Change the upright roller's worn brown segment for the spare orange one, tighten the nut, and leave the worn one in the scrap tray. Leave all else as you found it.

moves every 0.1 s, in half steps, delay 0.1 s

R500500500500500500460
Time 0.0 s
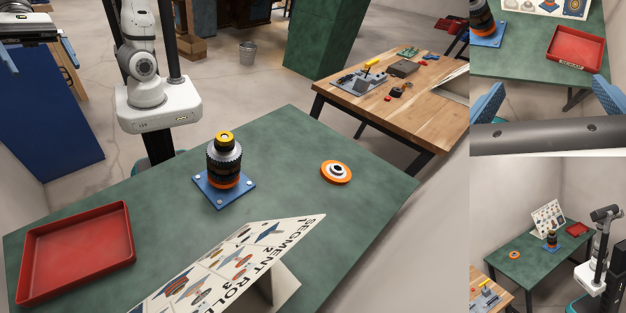C546 R392562379549566443434486427110e428488470

R508500498
R518502497503500504500
R539504492507500507500
R564508485510500510500
R584510481514500511500
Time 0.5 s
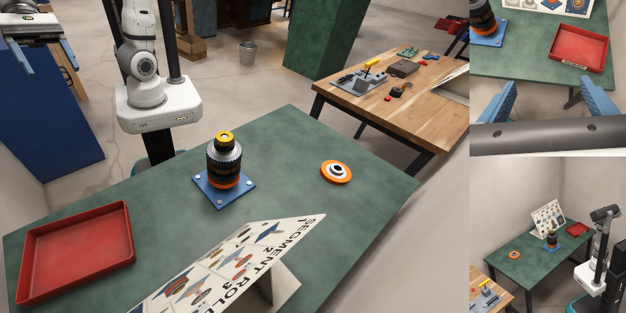C546 R398563378547569445434486426075e429489473

R594512479517498513500
R598512479517498515500
R602512478515500515500
R602510478515500515500
R600512478517500513500
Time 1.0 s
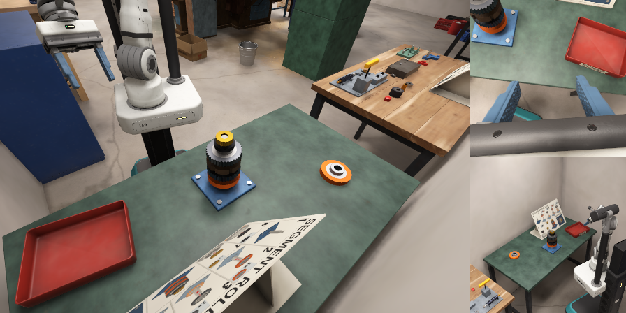C546 R423566373537582457436489424070e421491486

R599512476517500513500
R601512476517498515500
R602510478517498515500
R601512476517500515500
R602512478517500513500
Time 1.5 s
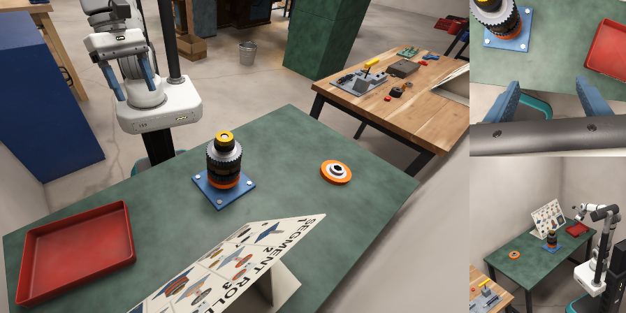C546 R450569367525592471438492422070e410488473

R602510478517500513500
R600510478517498515500
R602510478517498515500
R601512476517500513500
R600514478519500513500
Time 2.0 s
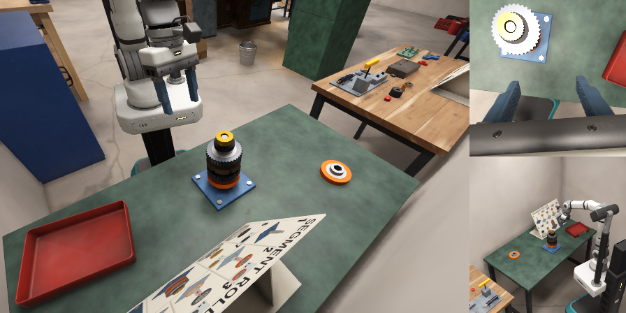C546 R477572362512598486440496420070e419487448

R590522480517498513500
R578534482515498513500
R555538489512500510500
R527534495507500505500
R508520498502500502500
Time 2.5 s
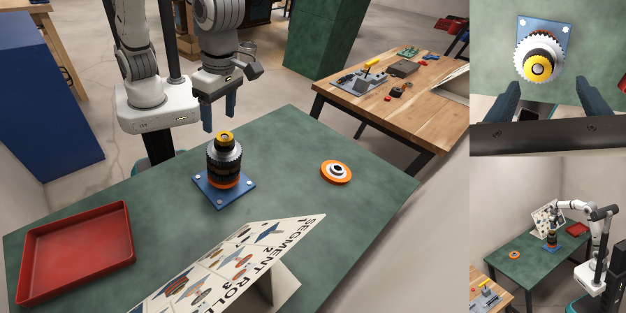C546 R497580358500600499441500420070e438494428

R500508502
hold
hold
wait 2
R503510504500500500490
R507522507
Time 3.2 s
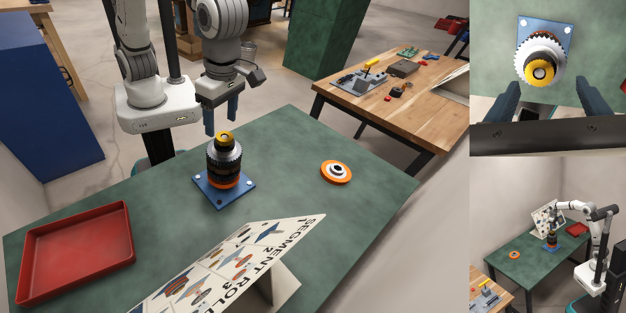C546 R497582358500600500441500420070e439495426

R512542510
R513556512
R508552509
R503534504
R500516500
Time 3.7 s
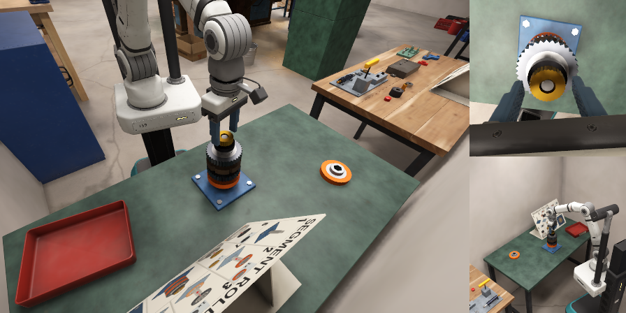C546 R499593360500600500441500420060e442496425

hold
hold
R498500500500500500460
R498500500500500500460
R500500500500500500460
R500500502500500500460
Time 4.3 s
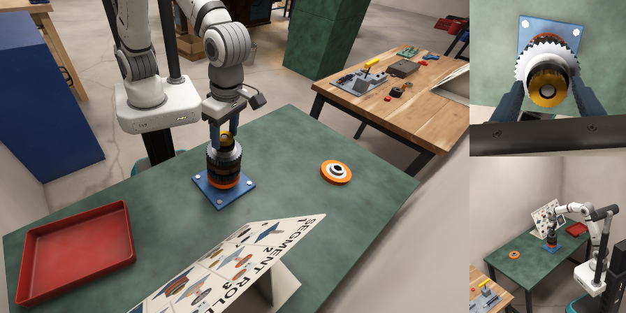C546 R499595360500600500441500420056e443497424

R500500502500500500460
R500500502500500500490
R500500502500492500490
R500500500500454500490
R500500500500410500500
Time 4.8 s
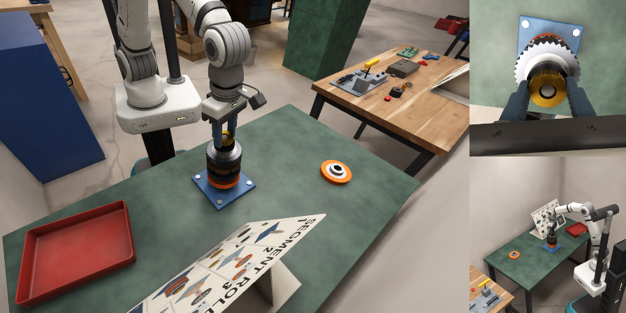C546 R499595360500600500442500419044e443497424

R500500500500388500500
R500500500500386502500
R500500500500386502500
R500500500500384502500
R500500500500384502500
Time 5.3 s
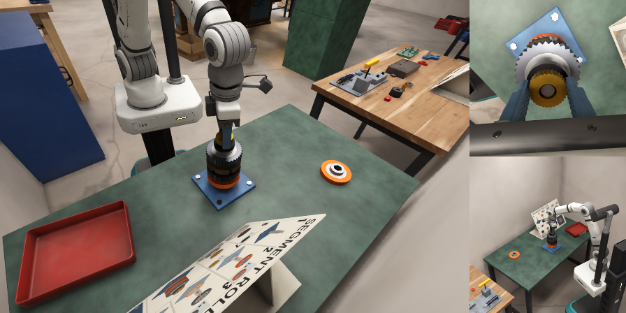C546 R499595360500600500530500405044e443497424

R500500500500386502500
R500500500500386502500
R500500500500384502500
R500500500500384502500
R500500500500386502500
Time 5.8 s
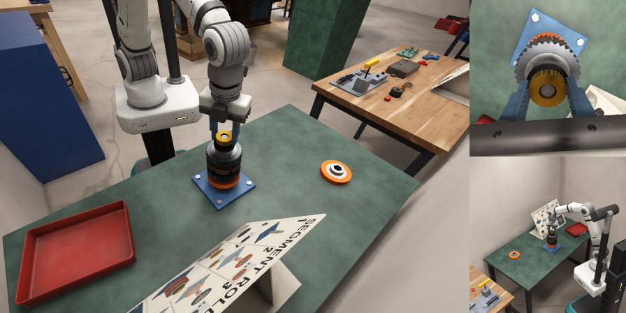C546 R499595360500600500598500478044e442497424

R502500500500386502500
R502500500500384502500
R502500500498384502500
R502500500498386502500
R502500500498386502500
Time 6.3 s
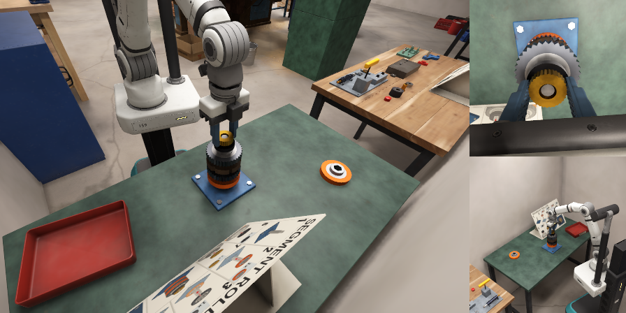C546 R499595360501600501568499573044e442497424

R502500500498384502500
R502500500498384500500
R502498500498384500500
R502498500498384500500
R502498500498386500500
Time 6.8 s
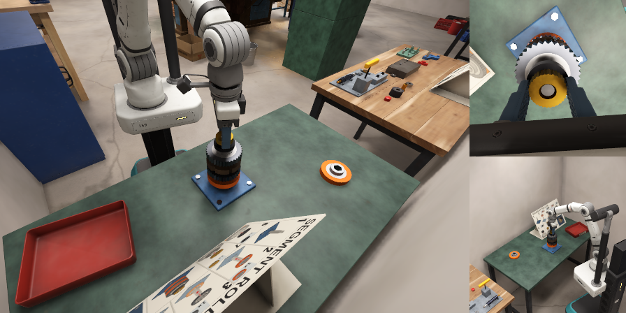C546 R499595360500600501471499596044e443497424

R502498500498386500500
R502496502498384500500
R502496502498384500500
R502494502500386500500
R502494502500386500500
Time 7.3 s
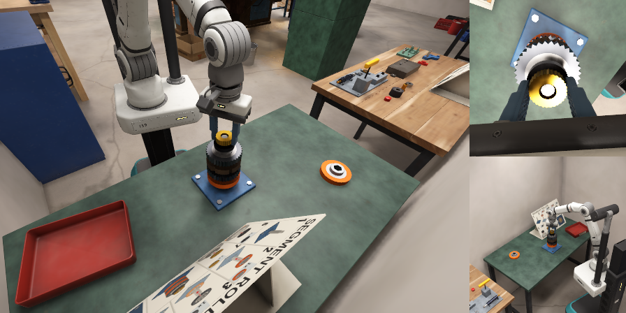C546 R499595360500600500403500523044e443497424

R500494502500392500500
R500494502500430500500
hold
R500494502500496500500
hold
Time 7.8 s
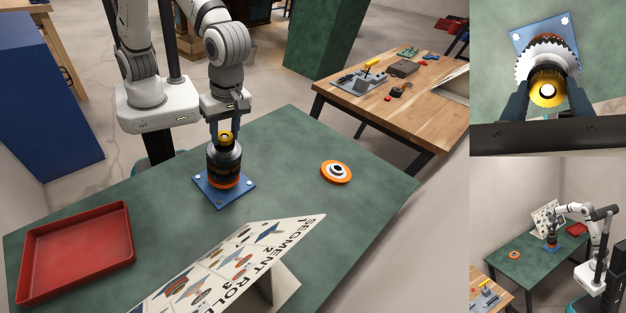C546 R499595360500600500412500453044e443497424

R500494502500500500510
hold
hold
hold
R500500498500508500500
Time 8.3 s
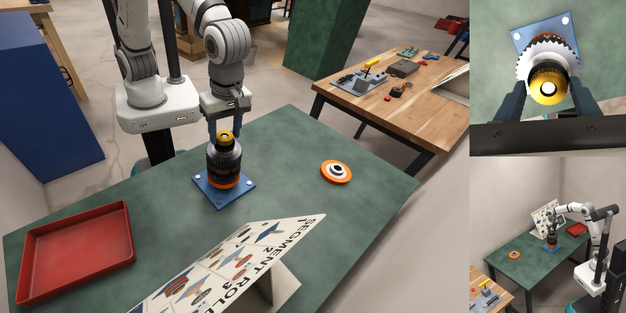C546 R499594360500600500412500453054e442497424

R500500500500546500500
R500502500500588500500
R500502500500610500500
R500502500500614500500
R500502500500616498500
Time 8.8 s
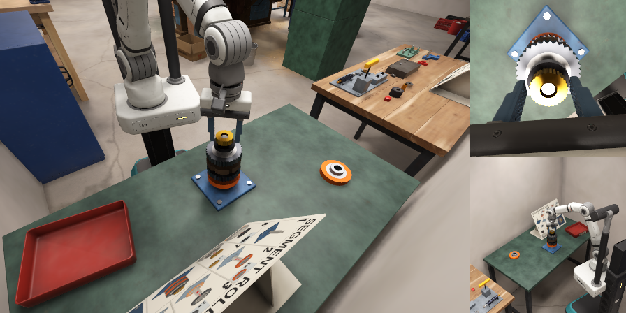C546 R499594360500600500401500514054e443497424

R500502500500616498500
R498500500500614500500
R500500500500614500500
R500500500500614500500
R500500500500616500500
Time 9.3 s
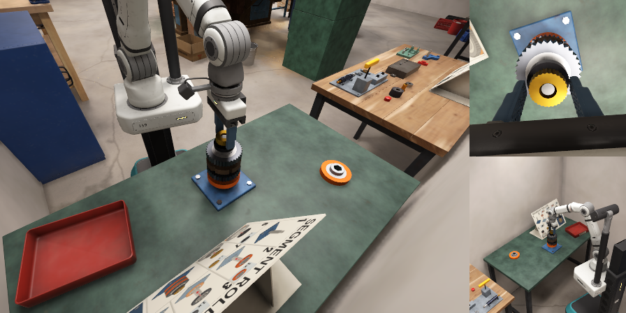C546 R499594360500600500462500593054e442497424

R500500500500616500500
R500500500500614500500
R500500500500614500500
R500500500500614498500
R500500502500616498500
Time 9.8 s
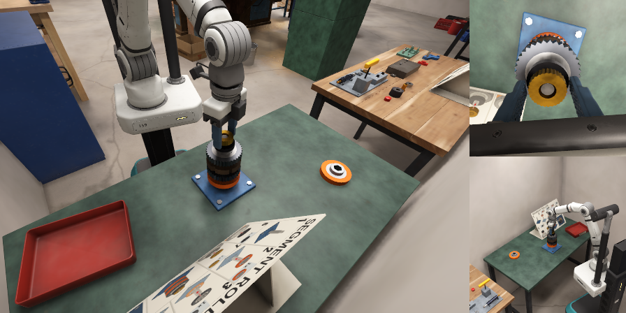C546 R499595360500600500561500579054e443497424

R498498502500616500500
R500500500500614500500
R500500500500614500500
R500500500500614498500
R500498500500616498500
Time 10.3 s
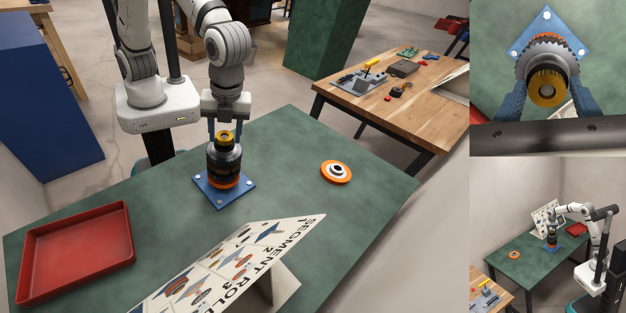C546 R499595360500600500599500487054e443497424

R500500500500616500500
R500500500500614500500
R500500500500614500500
R498498500500614498500
R500500500500616498500
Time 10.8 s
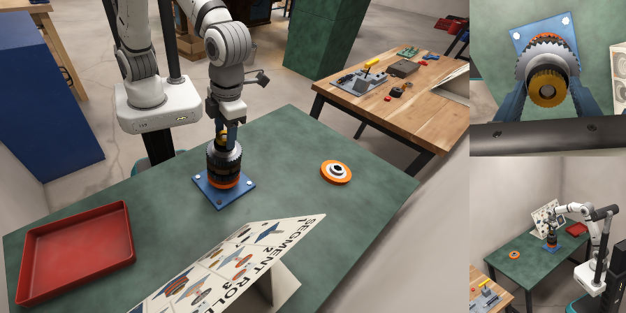C546 R499595360500600500539500408054e443497424

R500500500500616500500
R500500500500614500500
R500500500500606500500
R500498500500568500500
R500500500500526500500
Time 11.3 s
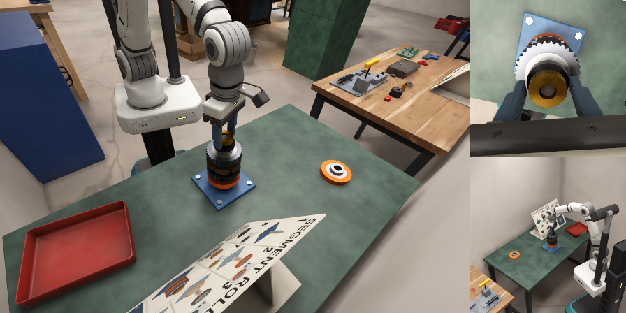C546 R499595360500600500445500417054e443497424

R500500500
R500500502500500500460
R500498500500500500460
R500498500500500500460
R500500500500500500460
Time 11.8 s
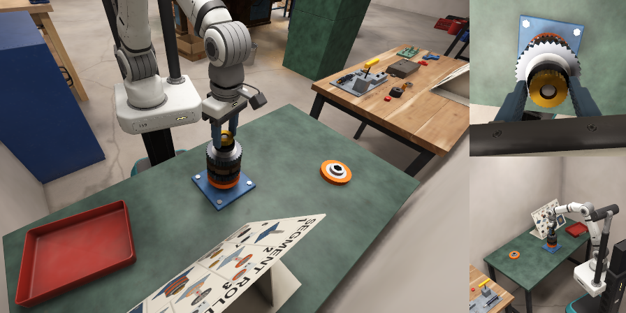C546 R499594360500600500441500420047e443497424

R500500502500500500460
R500500502500500500490
R500500502500492500490
R500500502500454500490
R500500502500412500500
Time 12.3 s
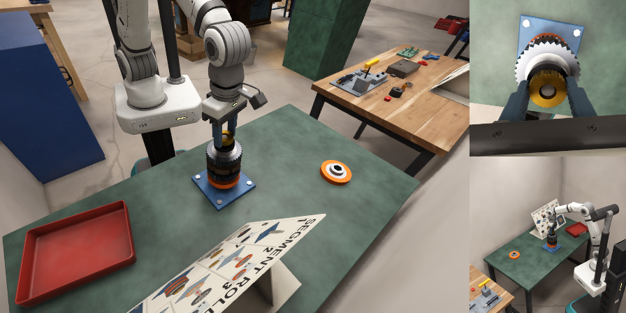C546 R499594360500600500445500417045e443497424

R500500500500388500500
R500500500500384500500
R500500500500384500500
R500500500500386500500
R500500500500386500500
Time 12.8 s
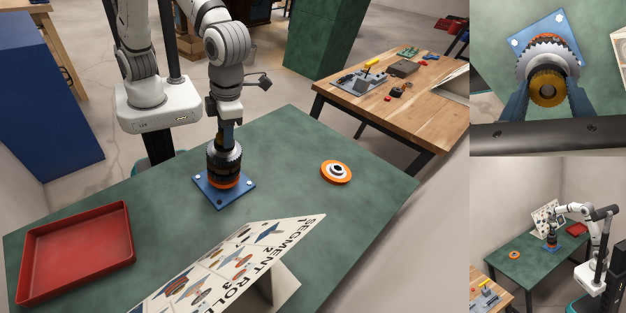C546 R499594360500600500541500409045e443497424

R500500500500384500500
R500500500500384500500
R500500500500384500500
R500500500500384500500
R500500500500384500500
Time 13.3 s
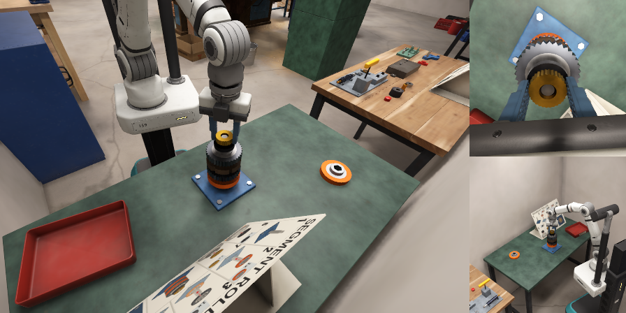C546 R499594360500600500599500489045e442497424

R502500500498384500500
R502500500498384500500
R502500500500386502500
R502500500500386502500
R502500500498384500500
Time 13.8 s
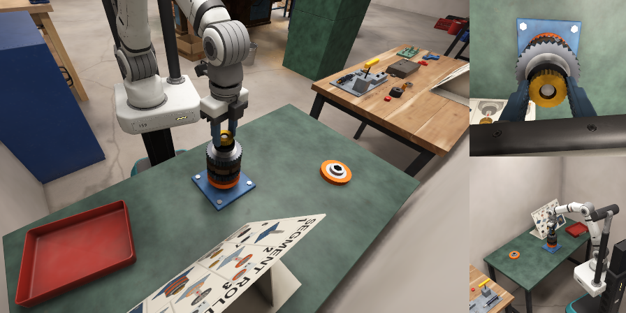C546 R499594360500600501560499580045e442497424

R502500500498384500500
R502500500498384500500
R502500500498384500500
R502498500500384500500
R502498502500384500500
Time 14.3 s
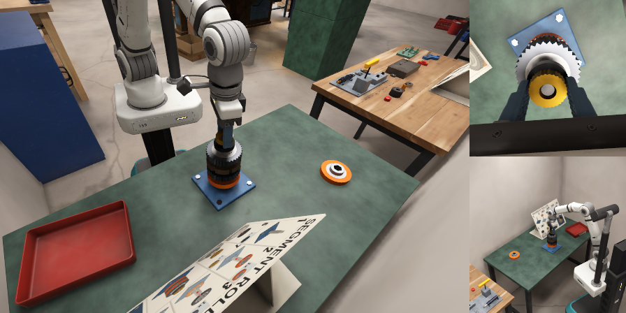C546 R499594360500600501460500592045e442497424

R502498502500386500500
R502496502500386500500
R502496502500384500500
R502496502500384500500
R502494502500384500500
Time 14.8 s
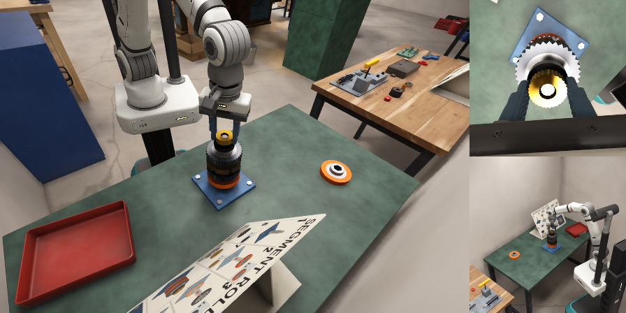C546 R499594360500600500401500511045e442497424

R500494502500392500500
R500494502500430500500
hold
hold
hold
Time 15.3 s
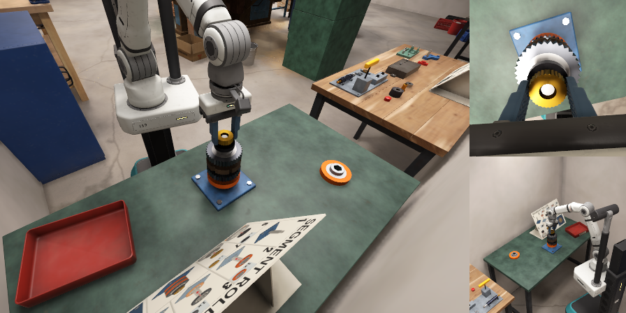C546 R499594360500600500413500451045e442497424

R500494502500500500510
R500494502500500500509
hold
hold
R500502500500524500500
R500502500500570500500
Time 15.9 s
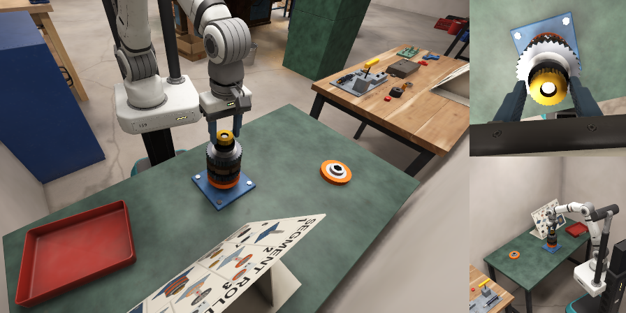C546 R499593360500600500412500453054e442497424

R498502500500602500500
R500502500500614500500
R500502500500616500500
R500502500500616500500
R500502500500614500500
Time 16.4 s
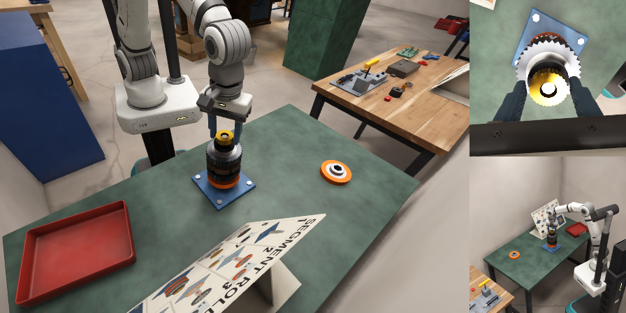C546 R499594360500600500410500543054e442497424

R500502500500614500500
R500500500500616500500
R498500500500616500500
R500500500500616500500
R500500500500614500500
